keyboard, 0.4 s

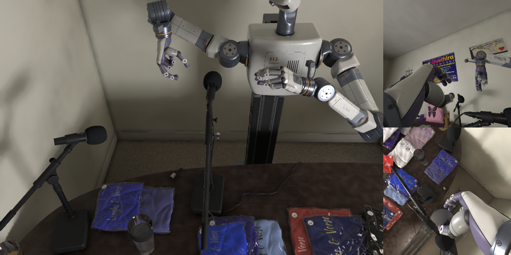R -68 646 1033, 70 70 -12, -71 69 -16, 46, tips 15 16 124, 24 77 125, 6 77 125, -10 40 66, -22 40 60. L 211 634 939, -94 27 19, 33 87 38, 26, tips 15 -27 124, 23 -67 126, 6 -67 125, -10 -40 66, -22 -39 59. Camera 1189, -3 67 74, 100 4 0

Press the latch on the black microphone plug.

R> d34 f43 s5 i13 e1 l2 L> a50 f54 w12 k14 e2 j7 z2
